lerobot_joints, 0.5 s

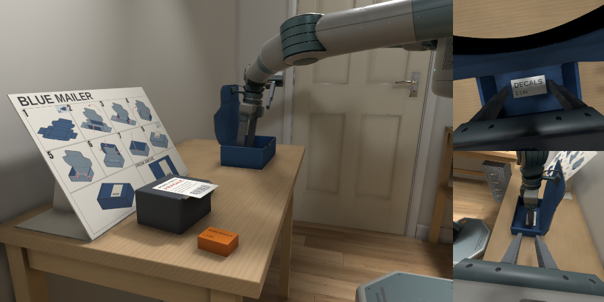R joints 97 47 -112 82 -40 54 -75, 688 -210 941, 3 68 -73, 100 -5 0, 36. L joints 83 8 -100 71 -101 73 -117, 710 -13 802, 14 -1 -99, -5 -100 0, 111. Torso joints 684. Base. Camera 441 1036 1055, 30 -92 -24, -95 -31 0
{"right_j1.pos": 96.7, "right_j2.pos": 47.1, "right_j3.pos": -111.9, "right_j4.pos": 81.8, "right_j5.pos": -39.9, "right_j6.pos": 54.2, "right_j7.pos": -74.6, "right_grip.pos": 28, "left_j1.pos": 82.6, "left_j2.pos": 8.4, "left_j3.pos": -100.1, "left_j4.pos": 71.2, "left_j5.pos": -101.1, "left_j6.pos": 73.1, "left_j7.pos": -117.2, "left_grip.pos": 87, "t1.pos": 684.2, "forward.pos": 0.0, "left.pos": 0.0, "turn_left.pos": 0.0}

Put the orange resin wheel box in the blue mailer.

{"right_j1.pos": 96.7, "right_j2.pos": 47.1, "right_j3.pos": -111.9, "right_j4.pos": 81.8, "right_j5.pos": -39.9, "right_j6.pos": 54.2, "right_j7.pos": -74.5, "right_grip.pos": 28, "left_j1.pos": 88.3, "left_j2.pos": 21.4, "left_j3.pos": -98.3, "left_j4.pos": 85.5, "left_j5.pos": -98.8, "left_j6.pos": 78.8, "left_j7.pos": -104.3, "left_grip.pos": 87, "t1.pos": 684.1, "forward.pos": 0.0, "left.pos": -0.2, "turn_left.pos": 0.0}
